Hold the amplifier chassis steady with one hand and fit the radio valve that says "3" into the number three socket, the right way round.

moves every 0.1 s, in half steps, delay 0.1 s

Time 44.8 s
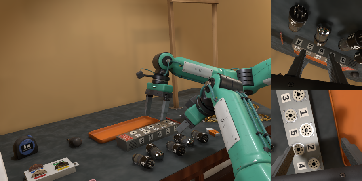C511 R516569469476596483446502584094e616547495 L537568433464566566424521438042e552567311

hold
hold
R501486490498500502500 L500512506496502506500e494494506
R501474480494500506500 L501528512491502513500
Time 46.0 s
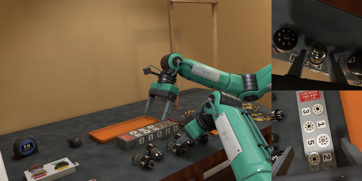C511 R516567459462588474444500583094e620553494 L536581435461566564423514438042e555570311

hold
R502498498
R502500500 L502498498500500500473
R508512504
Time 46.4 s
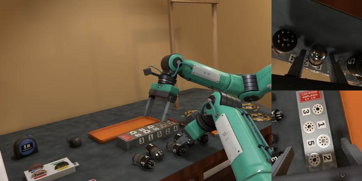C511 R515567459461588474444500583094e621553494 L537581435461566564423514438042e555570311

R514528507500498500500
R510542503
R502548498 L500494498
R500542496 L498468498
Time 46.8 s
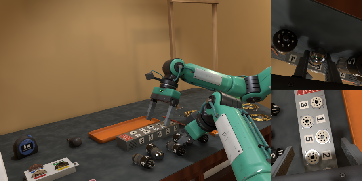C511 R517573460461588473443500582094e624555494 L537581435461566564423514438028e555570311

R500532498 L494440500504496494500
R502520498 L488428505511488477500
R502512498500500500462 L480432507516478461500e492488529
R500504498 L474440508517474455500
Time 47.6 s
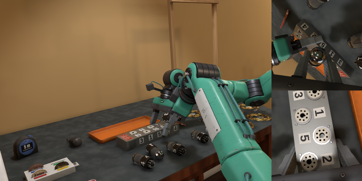C511 R517581460461588473443500582070e625559493 L529561438475570567454552428028e553567321

L467478510511470453500
L467482510509470451500
L467484510507470451500
L467488512507470451500
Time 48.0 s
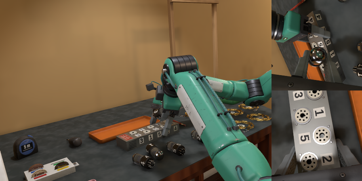C511 R517581460461588473443500582070e626559493 L522556441486572568493568427028e555567329

L465492510505470452500
L465494510503470452500
L465494510501470450500
L465498510501470450500e494470534
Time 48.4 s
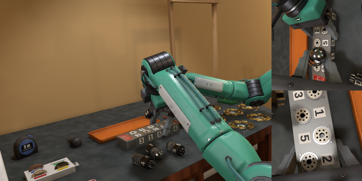C511 R517581460461588473443500582070e625559493 L514555444497573569534565432028e556563338

L467500510499470452500
L465502510497468452500
L465506510493470452500
L465510510493470452500
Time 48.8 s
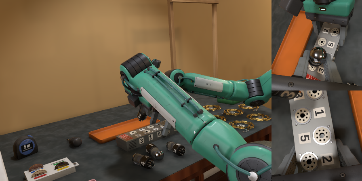C511 R517581460461588473443500582070e626558493 L506555447509572569570545444028e555557345

L467512510491470452500
L470516508491472456500
L474516506492478464500
L476520503495486478500
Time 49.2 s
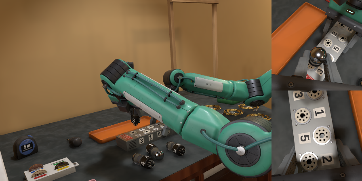C511 R517581460461588473443500582070e626558493 L499559449521571567590512459028e553548352

L480520503497492490500
L492514500498496496500
hold
hold
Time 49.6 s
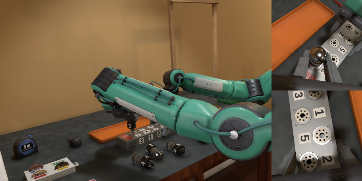C511 R517581460461588473443500582070e626558493 L494563450524571567594500466028e551542355

hold
hold
L502498496498500502500
L504498496492500502500
L506496496490500503500
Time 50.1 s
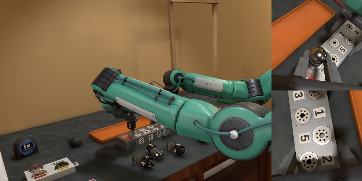C511 R517581460461588473443500582070e626558493 L494563450523571566594501466028e551542354

L508496496490502503500
L506500496
L504502496
L502506496
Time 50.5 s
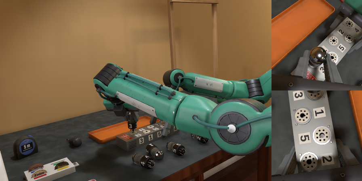C511 R517581460461588473443500582070e626558493 L495563450523576561594500465028e551540355

L502506496
L502506496
L502506498
L502506498
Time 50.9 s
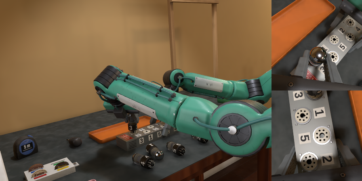C511 R517581460461588473443500582070e626558493 L495565450523576561594500465028e551541355

L502508498
hold
hold
hold
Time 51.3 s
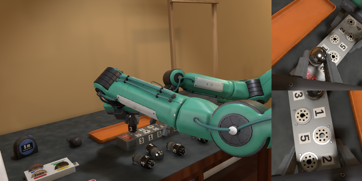C511 R517581460461588473443500582070e626558493 L495566450523576561594500465028e551541355

L502514498
L502522498
L502528498
L502534498
L502536498
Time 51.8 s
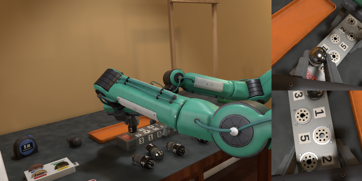C511 R517581460461588473443500582070e625558493 L495567450523575562594500465028e552541355

L502538498
L502536498
hold
L502538498
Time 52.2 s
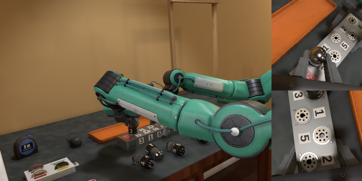C511 R517581460461588473443500582070e625558493 L495568450523575562594501465028e552542355

L502536498
L502526498
L502514498
L504506498
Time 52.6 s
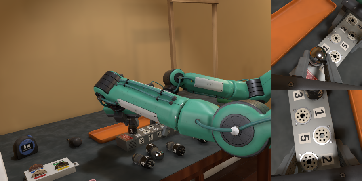C511 R517581460461588473443500582070e625558493 L495568450523575562594500465028e552541355

L504498496
L504494496
L504492496
hold
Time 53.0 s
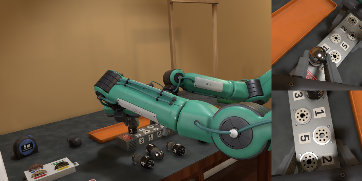C511 R517581460461588473443500582070e626559493 L495568450523575562594500465028e552542355

hold
hold
L502496498
R502498498502500498518 L502498498500500500532
L502498496
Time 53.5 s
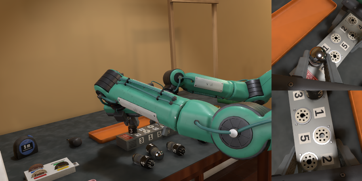C511 R517581460461588473443500582070e626558493 L495568450523576561594500465028e552542355

hold
hold
hold
R502498498500500502500 L502498496
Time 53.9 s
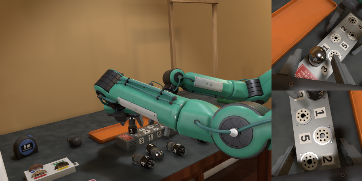C511 R517581460462588473443500582088e625558493 L495568450522576561594500465060e552542355

R502496498498500502500 L502492492
R502490500 L497478484
R504478500 L495460476
R508448504 L492438468
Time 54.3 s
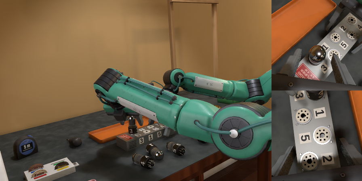C511 R517581460461588472443501582088e626558493 L495566449522576561594500465060e551542355

R515420509e489474513 L490420463
R519402513e487468515 L490406463e473464484
R521400511e485464515 L492404468
R516420507 L495420476
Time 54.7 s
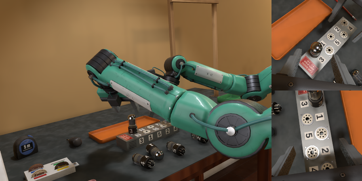C511 R519566462461588472443500582088e625553496 L492550442522576561594500466060e548539351

R510448503 L497444482
R504474502 L499470490
hold
R502498498
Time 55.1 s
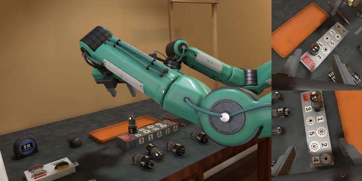C511 R522554464461588472443500582088e623548499 L491538439522576561594500465060e545533350

hold
hold
hold
hold
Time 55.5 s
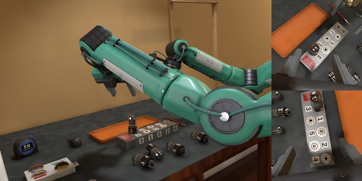C511 R522554464461588472443501582088e623548499 L491538439523576561594500465060e545533350

hold
hold
hold
hold
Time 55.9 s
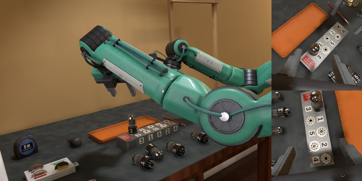C511 R522554464461588472443501582088e623548499 L491538439523576561594500465060e545533350

done
